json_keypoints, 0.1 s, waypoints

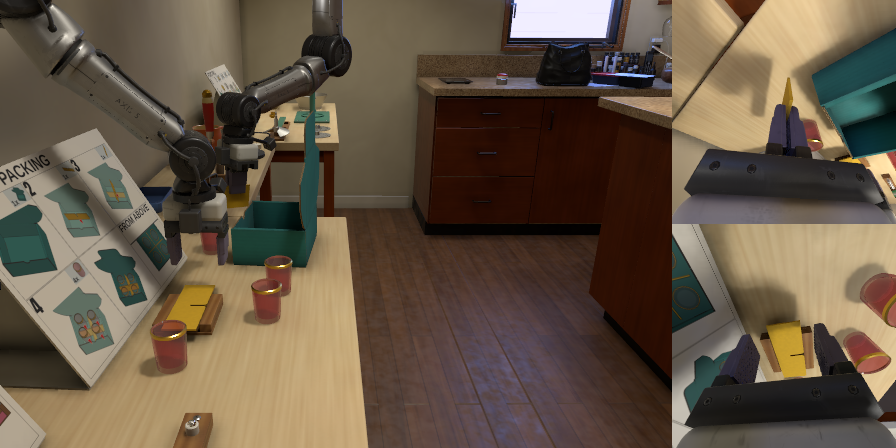R 130 -357 879, -1 0 -100, 87 49 0, 68. L -23 -67 901, -4 -9 -99, 94 -35 -1, 2. Base. Camera 753 -1000 1256, -45 82 -35, 87 49 1
{"right": {"points": [130.9, -357.5, 999.2, 91.9, -379.1, 879.4, 168.6, -335.8, 879.0]}, "left": {"points": [-18.1, -55.5, 1020.5, -12.7, -70.5, 901.1, -33.2, -62.9, 901.2]}, "base": [0.0, 0.0, 0.000]}

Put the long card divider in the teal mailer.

{"right": {"points": [131.2, -356.6, 999.3, 92.4, -378.3, 879.5, 169.1, -334.9, 879.2]}, "left": {"points": [-41.4, -58.1, 995.1, -32.6, -63.5, 875.2, -49.9, -53.6, 875.1]}, "base": [-0.1, 0.3, 0.000]}
